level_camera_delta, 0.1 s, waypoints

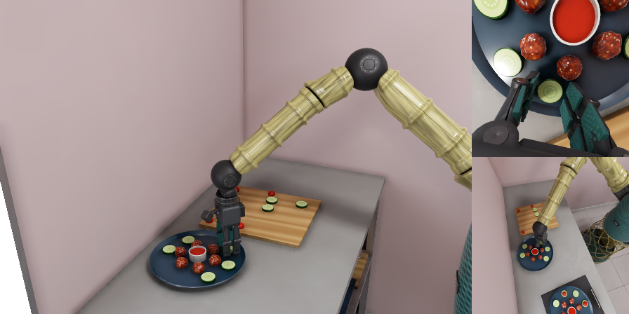R -32 824 1208, 1 100 0, -34 0 94, 46. Base. Camera 1659, 0 41 91, 100 1 0

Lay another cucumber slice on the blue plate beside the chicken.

R525466525499501500500 B500500500
